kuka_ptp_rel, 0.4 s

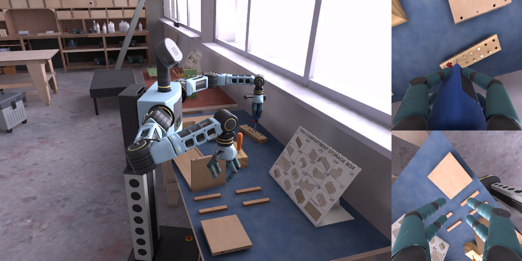R joints 136 90 -118 121 -81 106 52, 363 -381 1121, 0 0 -100, -94 34 0, 36, tips 19 -26 130, 19 26 131, -19 25 131, -19 -26 131. L joints 90 61 -89 65 -90 91 98, 537 470 1034, 1 0 -100, -7 100 0, 15, tips 19 15 128, 19 -16 130, -19 -18 130, -19 18 130. Torso joints 759. Base. Camera 386 -1287 1735, -13 89 -43, 99 14 -1

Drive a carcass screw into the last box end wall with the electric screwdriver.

R: PTP_REL {A1 -0.07, A2 -0.29, A3 -0.07, A4 -0.18, A5 0.07, A6 -0.14, A7 0.05}
L: PTP_REL {A1 -0.32, A2 -0.11, A3 -0.05, A4 -0.25, A5 0.02, A6 -0.32, A7 -0.14}
L: GRIP(0.5)
L: SET_middle({middle_x 0.0, middle_y -0.1, middle_z -1.0})
